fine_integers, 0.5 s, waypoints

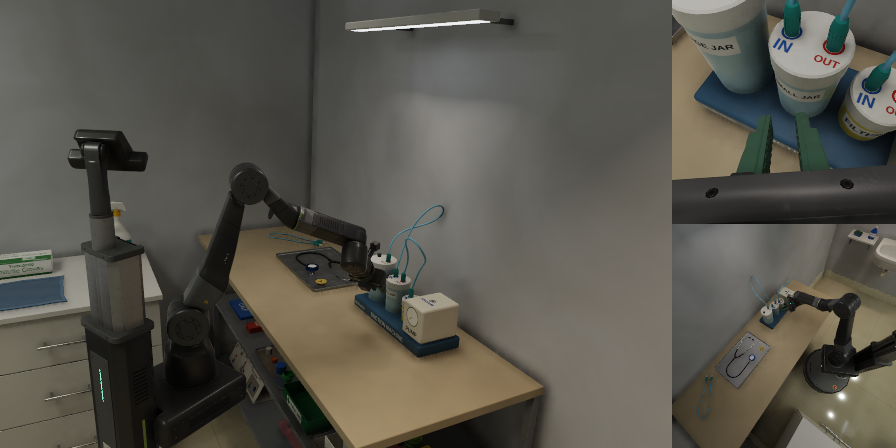R 569 -325 140, 74 3 -68, 6 -100 3, 20. Base. Camera -789 -1113 833, 78 56 -29, 59 -81 4
56867,-32530,13980,28746,1046,12624,1987,0,0,0

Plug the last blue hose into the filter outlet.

61164,-19358,11683,28160,10075,9339,3387,7,3,2
